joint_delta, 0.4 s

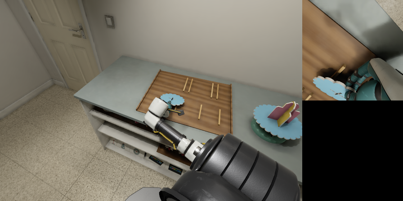R joints -1 29 93 -10 -77 -108, 391 -558 50, 40 -89 -21, -9 19 -98, 3, tips 15 36 125, 24 54 126, 6 54 125, -9 41 66, -21 39 59. Torso joints 433. Base. Head -45 45. Camera 49 -63 678, 50 -50 -71, -71 -71 0

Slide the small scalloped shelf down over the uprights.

R465451501298564564497t502519492i498495497m499492496r500500496l501501496 B500500500 E501500
